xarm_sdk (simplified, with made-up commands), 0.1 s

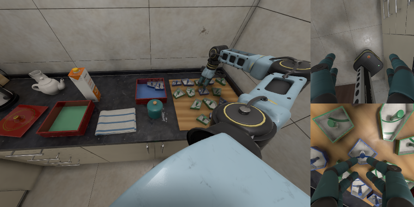R 313 -651 820, 0 1 -100, -14 99 1, 17, tips 19 -17 131, 19 17 131, -19 17 131, -19 -17 131. L 289 405 940, 0 0 -100, 67 -74 0, 112, tips 19 66 131, 19 -66 131, -19 -66 131, -19 66 131. Base. Head -40 52. Camera 109 -49 1300, 48 -40 -78, -64 -77 0
right.set_servo_cartesian([313.1, -651.3, 820.0, 179.7, 0.0, -172.1])
right.set_gripper_position(133)
right.move_thumb(18.7, -16.8, 130.7)
right.move_index(18.6, 16.9, 130.9)
right.move_middle(-18.6, 16.6, 130.6)
right.move_ring(-18.6, -16.8, 130.7)
left.set_servo_cartesian([288.6, 405.4, 940.2, 179.9, -0.1, 42.1])
left.set_gripper_position(850)
left.move_thumb(18.6, 66.1, 131.0)
left.move_index(18.6, -66.1, 131.0)
left.move_middle(-18.6, -66.1, 131.0)
left.move_ring(-18.6, 66.1, 131.0)
base.move(0.0, 0.0, 0.0)
head.move(-40.0, 51.6)

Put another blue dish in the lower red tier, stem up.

right.set_servo_cartesian([311.6, -651.2, 803.7, 179.7, 0.0, -172.0])
right.set_gripper_position(174)
right.move_thumb(18.7, -19.7, 130.7)
right.move_index(18.6, 19.9, 130.9)
right.move_middle(-18.6, 19.5, 130.6)
right.move_ring(-18.6, -19.7, 130.7)
left.set_servo_cartesian([288.4, 405.3, 940.3, 179.9, -0.1, 42.1])
